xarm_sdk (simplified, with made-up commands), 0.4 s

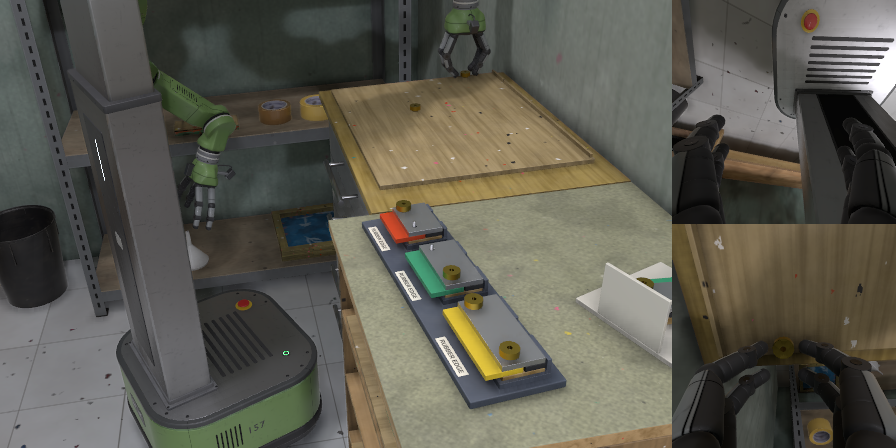R 691 -140 893, 0 0 -100, -92 40 0, 33, tips 18 -25 147, 18 24 147, -18 24 147, -18 -25 147. L 59 189 552, -42 0 -91, 0 -100 0, 126, tips 18 74 147, 18 -74 147, -18 -74 147, -18 74 147. Base. Camera -451 -1445 1465, 43 75 -50, 85 -53 -5
right.set_servo_cartesian([690.8, -140.0, 892.7, -179.9, -0.2, -113.7])
right.set_gripper_position(223)
right.move_thumb(18.2, -24.7, 146.8)
right.move_index(18.4, 24.4, 146.8)
right.move_middle(-18.4, 24.2, 146.8)
right.move_ring(-18.4, -24.8, 146.7)
left.set_servo_cartesian([59.0, 189.4, 551.9, -180.0, 24.9, 0.0])
left.set_gripper_position(850)
left.move_thumb(18.4, 74.0, 146.6)
left.move_index(18.4, -74.1, 146.5)
left.move_middle(-18.4, -74.1, 146.5)
left.move_ring(-18.4, 74.1, 146.5)
base.move(0.0, 0.0, 0.0)

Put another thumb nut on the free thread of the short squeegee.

right.set_servo_cartesian([690.7, -140.1, 891.7, -179.9, -0.2, -113.7])
right.set_gripper_position(141)
right.move_thumb(18.2, -15.7, 146.8)
right.move_index(18.4, 15.4, 146.8)
right.move_middle(-18.4, 15.3, 146.8)
right.move_ring(-18.4, -15.8, 146.8)
left.set_servo_cartesian([59.2, 189.4, 551.8, -179.9, 24.9, 0.0])
base.move(-0.1, -0.1, 0.0)
